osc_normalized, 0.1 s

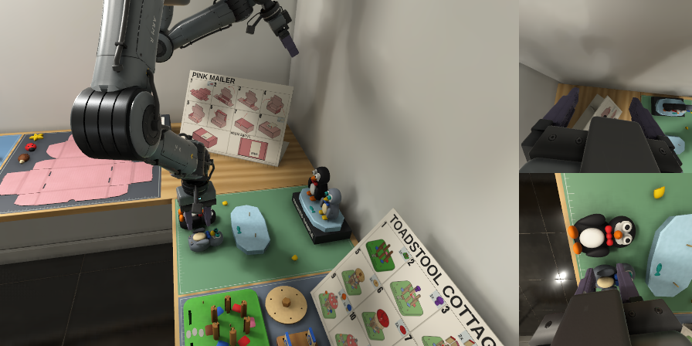R 71 -224 838, -1 1 -100, 97 22 0, 40. L 409 251 1180, 56 0 -83, 0 -100 0, 94. Base. Camera 107 -920 1514, 15 79 -59, 99 -15 5

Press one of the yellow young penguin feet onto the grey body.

[0.076, 0.127, 0.028, 0.103, 0.031, 0.031, 0.48, 0.000, 0.000, 0.000, 0.000, 0.000, 0.000, -1.00, 0.000, 0.000, 0.000]
